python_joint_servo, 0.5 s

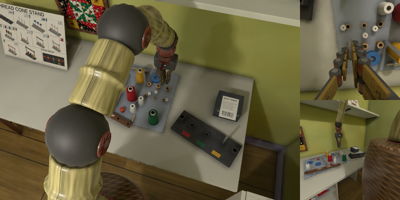R joints 28 40 28 75 1 36 -2, 612 -306 977, 1 0 -100, 45 89 1, 6. Torso joints 413. Base. Camera -15 -197 1931, 49 -2 -87, -13 -99 -4
arm.servo_j([0.491, 0.693, 0.488, 1.311, 0.015, 0.634, -0.036])
arm.gripper.move(0.006)
torso.move(0.413)
base.move(0.000, 0.000, 0.000)

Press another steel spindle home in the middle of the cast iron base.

arm.servo_j([0.660, 0.584, 0.544, 1.441, 0.007, 0.570, -0.080])
arm.gripper.move(0.000)
base.move(0.000, 0.000, 0.001)
